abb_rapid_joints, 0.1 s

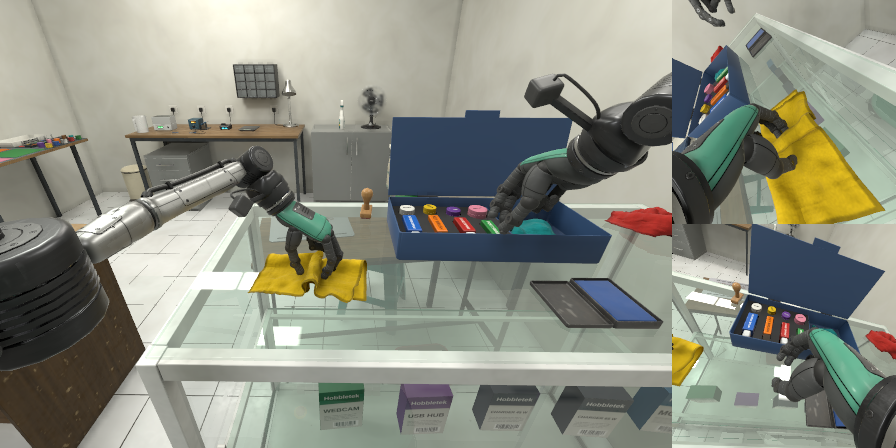R joints 122 68 -101 105 -96 65 -118, 550 -260 155, 9 34 -94, 96 -27 0, 27, tips 15 26 124, 24 68 125, 6 68 125, -10 40 66, -22 39 60. L joints 95 12 -88 37 124 -80 -75, 610 44 15, 0 1 -100, 11 99 1, 33, tips 15 -23 124, 24 -71 125, 6 -72 125, -10 -40 64, -21 -40 58. Torso joints 288. Base. Head 0 23. Camera 129 0 366, 89 0 -46, 0 -100 0
T_ROB_R: MoveAbsJ [122.2,68.2,-101.1,104.9,-96.3,64.9,-117.9], vmax, fine, tool0;
T_ROB_R: g_MoveTo 27.1;
T_ROB_R: Set_thumb [14.7,25.8,124.1];
T_ROB_R: Set_index [23.7,67.9,125.1];
T_ROB_R: Set_middle [5.7,67.9,124.6];
T_ROB_R: Set_ring [-10.2,40.3,66.1];
T_ROB_R: Set_little [-21.6,38.6,59.5];
T_ROB_L: MoveAbsJ [94.8,12.4,-88.5,36.9,124.0,-79.9,-74.5], vmax, fine, tool0;
T_ROB_L: g_MoveTo 33.2;
T_ROB_L: Set_thumb [15.5,-23.3,124.2];
T_ROB_L: Set_index [23.6,-71.4,124.9];
T_ROB_L: Set_middle [6.4,-71.5,124.5];
T_ROB_L: Set_ring [-9.7,-40.1,64.4];
T_ROB_L: Set_little [-21.3,-39.6,57.9];
Set_torso [288.4];
Set_base [0.0,0.0,0.0];
Set_head [-0.1,23.0];

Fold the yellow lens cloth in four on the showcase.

T_ROB_R: MoveAbsJ [122.2,68.1,-101.2,104.9,-96.3,64.8,-117.9], vmax, fine, tool0;
T_ROB_R: Set_thumb [14.8,25.3,124.1];
T_ROB_R: Set_index [23.7,68.0,125.1];
T_ROB_R: Set_middle [5.7,68.0,124.5];
T_ROB_R: Set_ring [-10.3,39.9,65.6];
T_ROB_R: Set_little [-21.0,39.4,58.9];
T_ROB_L: MoveAbsJ [95.0,12.3,-89.4,36.7,124.8,-79.8,-74.8], vmax, fine, tool0;
T_ROB_L: g_MoveTo 32.5;
T_ROB_L: Set_thumb [15.5,-24.4,123.7];
T_ROB_L: Set_index [23.6,-70.1,124.9];
T_ROB_L: Set_middle [6.4,-70.5,124.5];
T_ROB_L: Set_ring [-9.8,-40.0,64.1];
T_ROB_L: Set_little [-20.7,-39.9,57.3];
Set_base [0.0,0.1,0.0];
